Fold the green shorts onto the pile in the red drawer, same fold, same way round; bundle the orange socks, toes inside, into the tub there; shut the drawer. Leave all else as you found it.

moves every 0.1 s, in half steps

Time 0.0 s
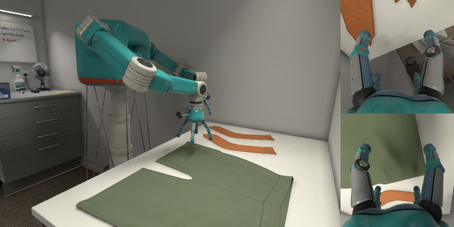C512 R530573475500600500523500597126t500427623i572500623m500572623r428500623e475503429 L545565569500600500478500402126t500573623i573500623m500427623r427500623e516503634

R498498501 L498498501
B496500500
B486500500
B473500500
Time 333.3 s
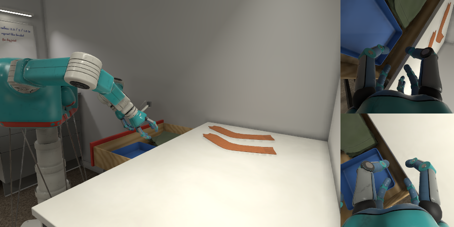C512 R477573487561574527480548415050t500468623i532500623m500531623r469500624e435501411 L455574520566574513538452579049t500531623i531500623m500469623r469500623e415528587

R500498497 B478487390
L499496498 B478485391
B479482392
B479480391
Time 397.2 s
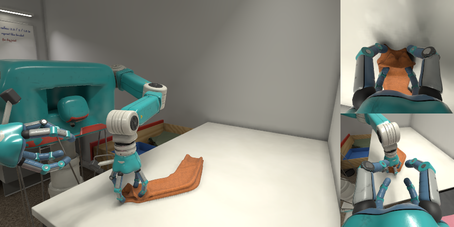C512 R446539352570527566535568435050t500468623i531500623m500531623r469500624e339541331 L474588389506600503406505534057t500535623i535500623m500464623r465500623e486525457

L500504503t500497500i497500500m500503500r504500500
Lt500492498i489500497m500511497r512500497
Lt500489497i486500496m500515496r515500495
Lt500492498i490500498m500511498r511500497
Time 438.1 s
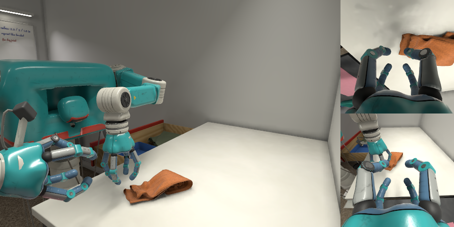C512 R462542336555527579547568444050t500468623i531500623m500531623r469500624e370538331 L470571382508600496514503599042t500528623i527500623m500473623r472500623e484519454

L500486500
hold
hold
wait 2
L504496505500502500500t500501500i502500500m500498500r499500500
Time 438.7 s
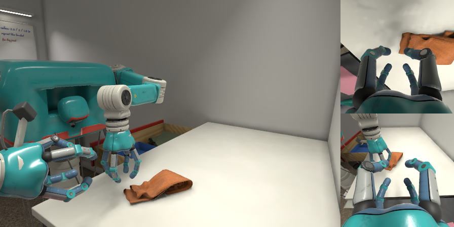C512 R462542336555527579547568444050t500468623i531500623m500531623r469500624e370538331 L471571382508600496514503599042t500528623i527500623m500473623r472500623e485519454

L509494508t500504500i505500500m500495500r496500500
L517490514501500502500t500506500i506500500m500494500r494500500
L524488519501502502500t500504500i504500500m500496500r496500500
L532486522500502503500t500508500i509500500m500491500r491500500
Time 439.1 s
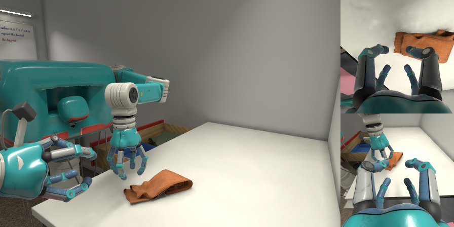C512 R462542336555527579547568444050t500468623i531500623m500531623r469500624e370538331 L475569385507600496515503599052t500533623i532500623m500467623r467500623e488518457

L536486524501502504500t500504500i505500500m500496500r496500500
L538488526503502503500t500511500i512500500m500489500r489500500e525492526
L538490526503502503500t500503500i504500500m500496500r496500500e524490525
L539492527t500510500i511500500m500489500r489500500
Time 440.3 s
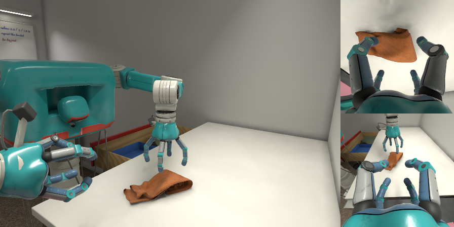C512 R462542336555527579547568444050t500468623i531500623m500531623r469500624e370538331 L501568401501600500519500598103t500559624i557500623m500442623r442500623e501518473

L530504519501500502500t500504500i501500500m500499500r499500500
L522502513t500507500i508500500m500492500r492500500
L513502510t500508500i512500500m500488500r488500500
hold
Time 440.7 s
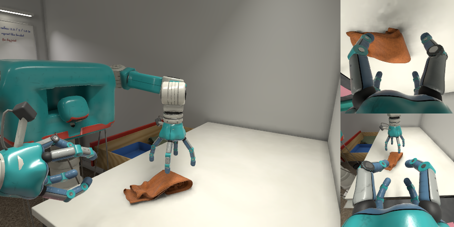C512 R462542336555527579547568444050t500468623i531500623m500531623r469500624e370538331 L505569404500600500519500598124t500569624i569500624m500431623r431500624e503519476

L500498503t500506500
hold
hold
L498504501
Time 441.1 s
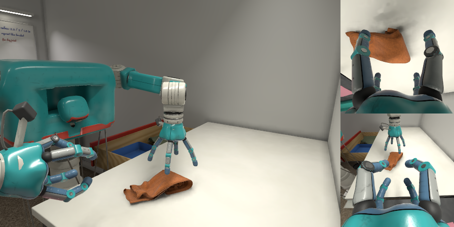C512 R462542336555527579547568444050t500468623i531500623m500531623r469500624e370538331 L505569404500600500519500598126t500573624i573500623m500427623r427500623e503519476

L499512498
L499522496
L498528494
L499532496
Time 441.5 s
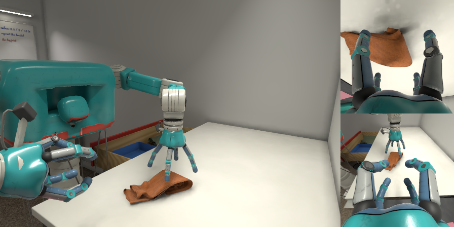C512 R462542336555527579547568444050t500468623i531500623m500531623r469500624e370538331 L505575403500600500519500598126t500573624i573500623m500427623r427500624e502521475

L497534497
L499534498
L500532500
L498532501
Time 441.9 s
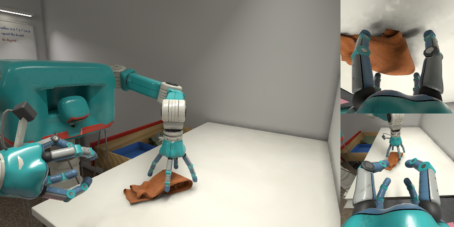C512 R462542336555527579547568444050t500468623i531500623m500531623r469500624e370538331 L505583402500600500519500598126t500573624i573500623m500427623r427500624e501525474

L497532500
L498524501
L498516501
hold
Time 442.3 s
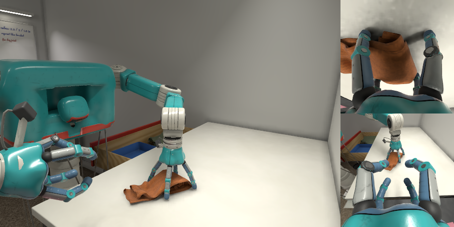C512 R462542336555527579547568444050t500468623i531500623m500531623r469500624e370538331 L505589402500600500519500598126t500573624i573500623m500427623r427500623e500528474

L498500501
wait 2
Lt500500499
hold
Lt500496500i497500500m500502500r502500500
L498500501t500494502i491500503m500508503r508500503
L498500501497500500500t500491503i486500504m500513504r514500504
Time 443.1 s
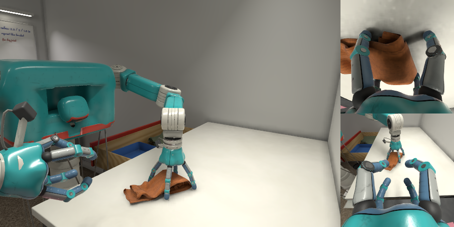C512 R462542336555527579547568444050t500468623i531500623m500531623r469500624e370538331 L505589403500600500519500598126t500571623i571500624m500429624r428500624e499529474

Lm500512503r513500503
Lt500493502i490500502
Lm500505501r507500501
L500504500i493500501m500503500
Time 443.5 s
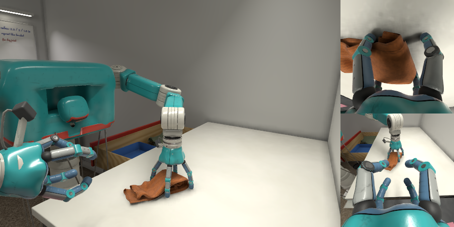C512 R462542336555527579547568444050t500468623i531500623m500531623r469500624e370538331 L505588402500600499519501598112t500566625i564500626m500440626r437500626e500529475

Lt500495501i493500501m500503500r506500501
Lt500495500i493500501m500504500r506500501
Lt500495500i493500500r507500500
Lt500495500i492500500m500504500r507500500
Lt500495500i492500500m500504499r508500500
Lt500495500i492500500m500505499r507500500
Lt500495500i492500500m500504499r507500500
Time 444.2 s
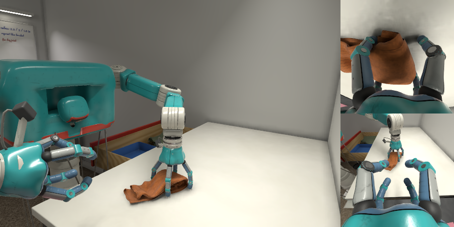C512 R462542336555527579547568444050t500468623i531500623m500531623r469500624e370538331 L505588402500600499519501598098t500559625i557500625m500447626r443500625e500529474

Lt500494500i492500500m500504499r508500500
Lt500494499i491500499m500504499r508500499
Lt500494499i491500499m500504499r509500499
Lt500494499i491500499m500505499r509500499
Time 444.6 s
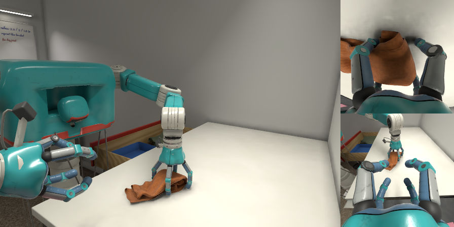C512 R462542336555527579547568444050t500468623i531500623m500531623r469500624e370538331 L505588402500600499519501598088t500553624i551500624m500452624r449500624e500529474

Lt500493499i491500499m500506499r510500499
Lt500492499i490500499m500507499r510500499
Lt500492499i490500499m500507499r510500499
Lt500492499i490500499m500508498r510500499
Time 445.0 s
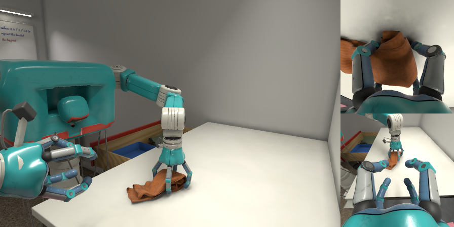C512 R462542336555527579547568444050t500468623i531500623m500531623r469500624e370538331 L505588402500600499519501598072t500545623i543500623m500459623r457500623e500529474

Lt500491499i489500499m500509498r511500499
Lt500491500i489500499m500509499r511500499
Lt500492500i490500499m500508499r510500499
Lt500494500i494500500m500505500
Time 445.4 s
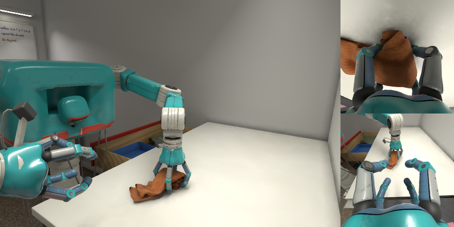C512 R462542336555527579547568444050t500468623i531500623m500531623r469500624e370538331 L505588403500600500519500598055t500537622i532500622m500468622r468500622e500529475

Lt500494500
Lr501500500
hold
Li500500501m500499501r499500501
hold
Lt500499501i501500501
hold
Lt500499500
L498498501500500500500
hold
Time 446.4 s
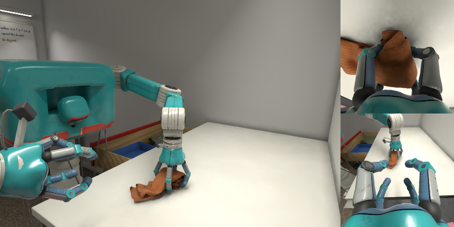C512 R462542336555527579547568444050t500468623i531500623m500531623r469500624e370538331 L505588402500600500519500598051t500533623i532500623m500468623r468500623e500529474

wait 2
L498500501500500500500
L498502501t500501500i502500500m500499500r499500500
Lt500508500i508500500m500492500r492500500
Lt500510500i511500500m500489500r490500500
L498502501t500510500i512500500r489500500
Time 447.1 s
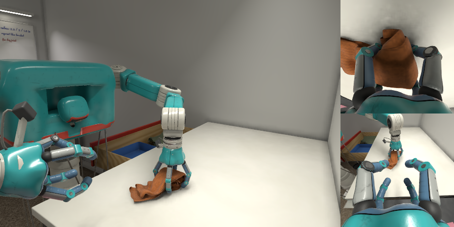C512 R462542336555527579547568444050t500468623i531500623m500531623r469500624e370538331 L505588402500600500519500598065t500540623i537500623m500461623r462500623e500529474

Lt500508500i510500500r490500500
Li508500500
Lt500498501i501500501m500503500r500500501
Lt500493500i490500500m500509499r510500500
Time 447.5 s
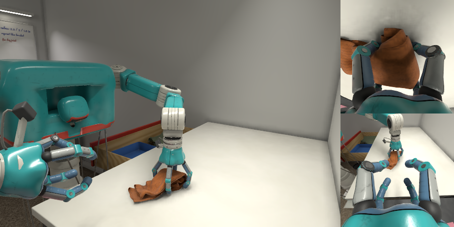C512 R462542336555527579547568444050t500468623i531500623m500531623r469500624e370538331 L505588402500600500519500598072t500544623i543500623m500459623r457500623e500529474

Lt500485498i480500497m500519496r520500497
Lt500481496i473500493m500524493r527500493
Lt500482496i476500493m500522494r524500493
Li485500496m500514497r515500496
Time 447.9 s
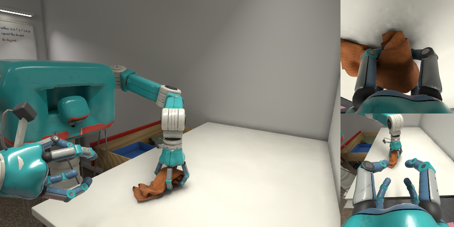C512 R462542336555527579547568444050t500468623i531500623m500531623r469500624e370538331 L505589403500600500519500598029t500525620i519500618m500482617r482500618e499529474

Lt500495500i495500500m500504501r505500500
Lt500499501i499500502m500499502r500500502
Lt500503502i505500503m500493503r494500503
Lt500507503i511500504m500488504r488500504
Lt500508503i513500504m500487504r487500504
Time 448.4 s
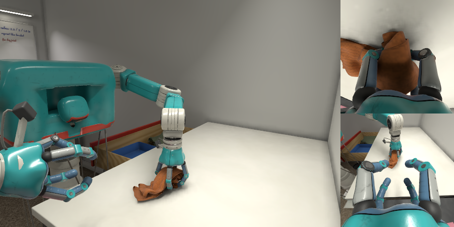C512 R462542336555527579547568444050t500468623i531500623m500531623r469500624e370538331 L505589402500600500519500598033t500524621i522500621m500478621r478500621e500529474

Lt500509503i512500503m500489503r489500503
Lt500508502i510500501m500494501
Lt500507501i508500501m500498500r495500501
Li506500501r496500501
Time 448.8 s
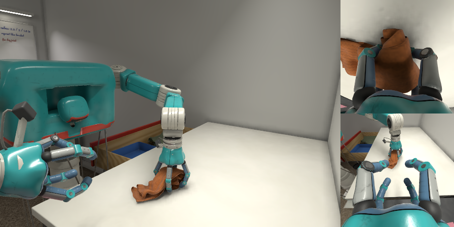C512 R462542336555527579547568444050t500468623i531500623m500531623r469500624e370538331 L505588402500600500519500598049t500531623i533500623m500468623r470500623e500529474

Lt500505501
Lr496500501
Lr496500500
Lt500502500i502500500
Lt500501500
Lt500499500i499500500m500502500r501500500
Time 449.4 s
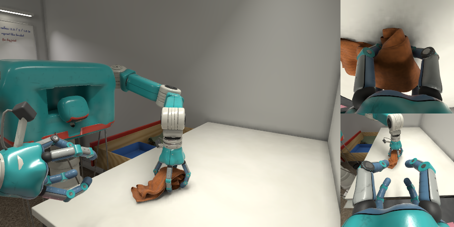C512 R462542336555527579547568444050t500468623i531500623m500531623r469500624e370538331 L505588402500600500519500598052t500534623i534500623m500469623r466500623e500529474

Lt500494499i491500498m500509498r509500498
Lt500488497i483500495m500516495r517500495
Lt500485495i479500493m500519493r521500493
Lt500490497i488500496m500511496r513500496
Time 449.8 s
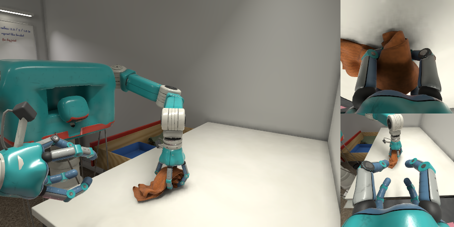C512 R462542336555527579547568444050t500468623i531500623m500531623r469500624e370538331 L505589403500600500519500598025t500522620i519500619m500483619r482500619e499529474

Lt500497500i497500500m500503500r504500500
Li502500502m500498502r498500502
Lt500501502i503500503m500496503r497500503
Lt500502502i503500502r497500502
Lm500497502r497500502
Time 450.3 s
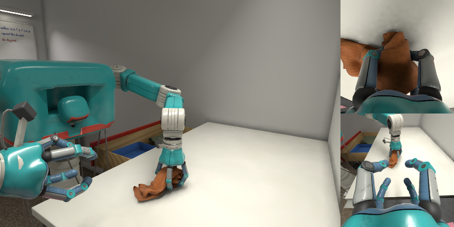C512 R462542336555527579547568444050t500468623i531500623m500531623r469500624e370538331 L505589402500600500519500598027t500522621i522500621m500481621r480500621e500529474

Li501500501
Li501500501
hold
Lm500499501
Li501500501
Lr498500501
hold
Lt500501501
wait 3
L498502501501500502500
Lm500499500
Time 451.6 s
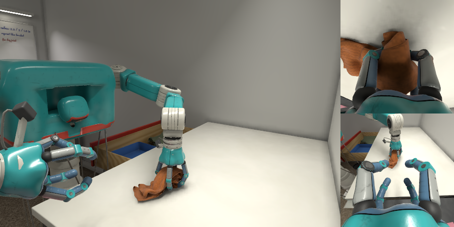C512 R462542336555527579547568444050t500468623i531500623m500531623r469500624e370538331 L505588402500600500519500598030t500522622i522500623m500479623r478500622e499529474

Lt500502501i502500501m500497501r498500501
Lt500503501i503500501m500495501r496500501
hold
Lt500504501i504500501m500495501r496500501
Li503500500m500496500r496500500
L500504503i503500500m500496500
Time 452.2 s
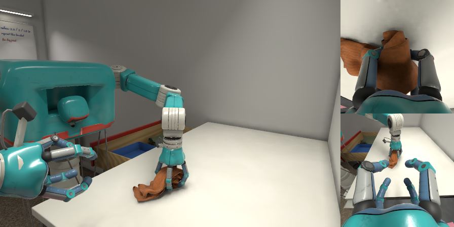C512 R462542336555527579547568444050t500468623i531500623m500531623r469500624e370538331 L505588402499600500519500598036t500525623i525500623m500475623r476500623e499529474

Lt500503500i503500500r496500500
Lt500503501r497500501
hold
Lt500502501i501500500m500499500r499500501
Lt500496499i493500498m500507498r506500498
Lt500492497i487500496m500513496r511500496
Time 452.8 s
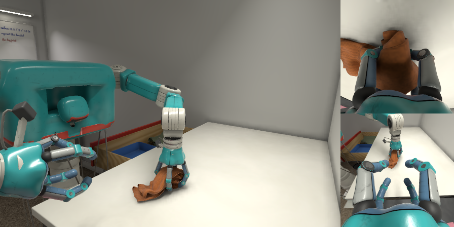C512 R462542336555527579547568444050t500468623i531500623m500531623r469500624e370538331 L505588403500600501519499598035t500524622i524500622m500476622r476500622e499529474

L500498503t500491497i486500495m500514495r513500495
L498492501499500498500t500494498i491500497m500509497r508500497
L498480501t500498500i497500500m500502500r502500500
L498470501t500500501i500500501m500499502r498500502
